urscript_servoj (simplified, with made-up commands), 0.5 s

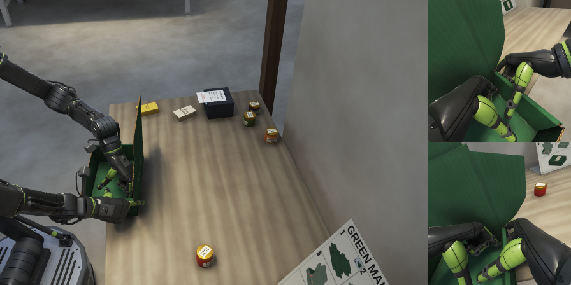R joints 92 26 -144 94 152 26 29, 533 -59 55, 6 77 -64, 97 -21 -16, 75, tips 28 -18 121, 21 106 124, 5 39 62, -9 37 59, -21 38 54. L joints 42 12 -51 80 45 -68 35, 504 -38 49, -31 -31 -90, -92 33 20, 69, tips 15 18 120, 11 -91 127, 6 -40 64, -9 -38 58, -21 -37 55. Torso joints 449. Base. Camera 823 -827 989, -1 75 -67, 100 2 1
right: servoj([1.6054, 0.4581, -2.5179, 1.6325, 2.6456, 0.4532, 0.5071])
right: rq_move(55)
right: set_thumb([0.028, -0.018, 0.121])
right: set_index([0.021, 0.106, 0.124])
right: set_middle([0.005, 0.039, 0.062])
right: set_ring([-0.009, 0.037, 0.059])
right: set_little([-0.021, 0.038, 0.054])
left: servoj([0.7337, 0.2145, -0.8824, 1.4017, 0.7781, -1.1787, 0.6194])
left: rq_move(72)
left: set_thumb([0.015, 0.018, 0.120])
left: set_index([0.011, -0.091, 0.127])
left: set_middle([0.006, -0.040, 0.064])
left: set_ring([-0.009, -0.038, 0.058])
left: set_little([-0.021, -0.037, 0.055])
set_torso([0.449])
set_base([0.000, 0.000, 0.0000])

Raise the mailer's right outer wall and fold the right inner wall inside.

right: servoj([1.6036, 0.4377, -2.5161, 1.6316, 2.6524, 0.4550, 0.5027])
right: rq_move(58)
right: set_thumb([0.028, -0.018, 0.122])
right: set_index([0.022, 0.107, 0.124])
right: set_middle([0.006, 0.040, 0.069])
right: set_ring([-0.010, 0.037, 0.059])
right: set_little([-0.020, 0.037, 0.055])
left: servoj([0.7572, 0.1388, -0.9039, 1.3162, 0.7912, -1.1657, 0.5964])
left: rq_move(70)
left: set_index([0.016, -0.094, 0.127])
left: set_ring([-0.012, -0.037, 0.059])
left: set_little([-0.020, -0.037, 0.054])
set_base([0.000, 0.000, -0.0006])
